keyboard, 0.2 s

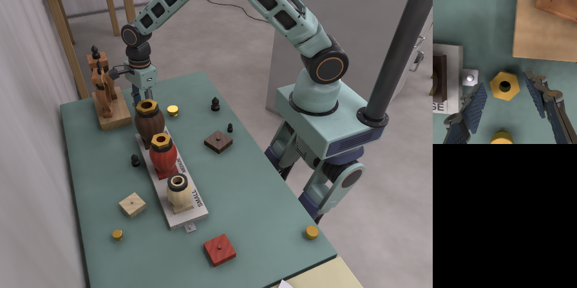R -246 731 886, -7 99 -8, -68 1 73, 59. Base. Camera 1673, 0 70 71, 100 0 0

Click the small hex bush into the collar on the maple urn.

> f1 x32
